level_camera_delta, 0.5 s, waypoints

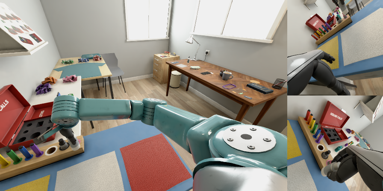R -300 416 326, 4 100 -2, -73 4 68, 25, tips 15 24 124, 21 64 125, 4 64 125. L -276 521 4, 2 100 -2, 77 -3 -64, 96, tips 15 12 123, 21 -106 124, 4 -106 125. Base. Head -50 32. Camera 1407, 0 53 85, 100 0 0

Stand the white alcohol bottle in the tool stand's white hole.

R416505491501506500485t501516496i500491497m501494498 L500500500500500500500 B500500500 E501501
